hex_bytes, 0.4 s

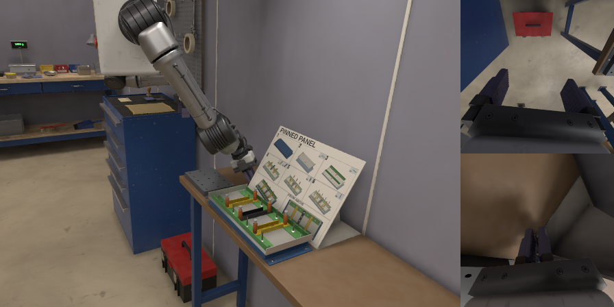R 107 582 1272, 47 88 -9, 86 -48 -17, 8. L -222 415 1669, 0 100 0, 31 0 -95, 94. Base. Camera 625, 1 35 94, 100 -3 0

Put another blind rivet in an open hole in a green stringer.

800800800800800800FFF800800800800800800000800800800
